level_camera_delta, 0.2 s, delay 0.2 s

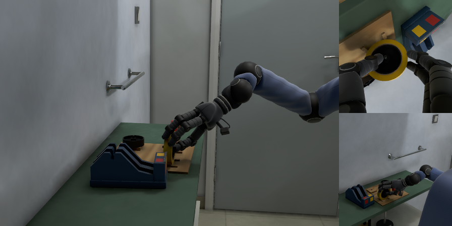R 19 375 1252, -78 57 -25, -24 -64 -73, 55, tips 0 -40 176, 15 36 178, -15 38 178. Base. Camera 1236, 0 22 98, 100 -1 0

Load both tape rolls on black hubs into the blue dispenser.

R499500499500500500508t500497500i500504500m500505500 B500500500
